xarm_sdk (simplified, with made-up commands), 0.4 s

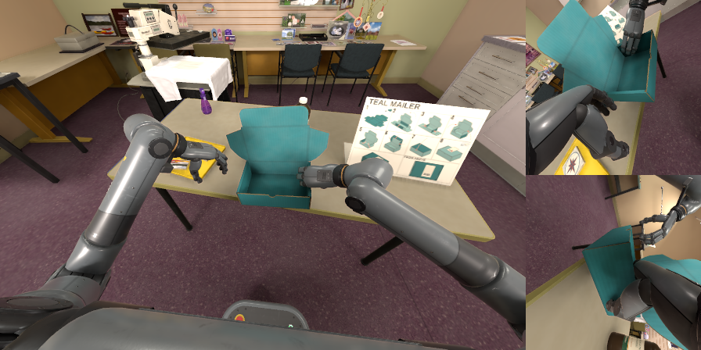R 535 -117 832, 64 2 -77, -2 100 1, 4, tips 15 38 123, 25 58 124, 6 59 124, -14 60 121. L 491 212 881, 1 0 -100, -63 77 -1, 64, tips 17 -7 123, 27 -87 125, 6 -87 125, -16 -87 121. Base. Head 6 49. Camera 130 7 1308, 66 6 -75, 10 -100 0
right.set_servo_cartesian([534.7, -117.0, 832.2, 179.4, 39.6, -178.9])
right.set_gripper_position(35)
right.move_thumb(15.4, 38.4, 122.5)
right.move_index(24.5, 58.3, 123.8)
right.move_middle(5.6, 59.3, 123.9)
right.move_ring(-13.8, 60.2, 120.8)
left.set_servo_cartesian([490.7, 211.9, 880.7, -179.7, 0.5, -140.7])
left.set_gripper_position(568)
left.move_thumb(17.0, -6.5, 123.2)
left.move_index(27.3, -87.3, 124.6)
left.move_middle(5.6, -87.1, 124.6)
left.move_ring(-16.2, -87.4, 121.4)
base.move(0.0, 0.0, 0.0)
head.move(5.6, 48.7)

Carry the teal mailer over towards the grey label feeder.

right.set_servo_cartesian([533.7, -116.0, 833.2, 179.3, 39.7, -179.1])
right.set_gripper_position(3)
right.move_thumb(18.9, 60.6, 113.4)
right.move_index(23.6, 44.8, 118.2)
right.move_middle(5.6, 52.1, 120.7)
right.move_ring(-13.8, 55.8, 119.2)
left.set_servo_cartesian([489.5, 212.1, 881.3, -179.6, 0.6, -140.7])
left.move_thumb(16.6, -7.1, 123.3)
left.move_index(27.1, -87.3, 124.6)
left.move_middle(5.6, -87.0, 124.6)
left.move_ring(-16.2, -87.6, 121.4)
base.move(43.6, -3.2, -8.5)
head.move(5.4, 48.7)
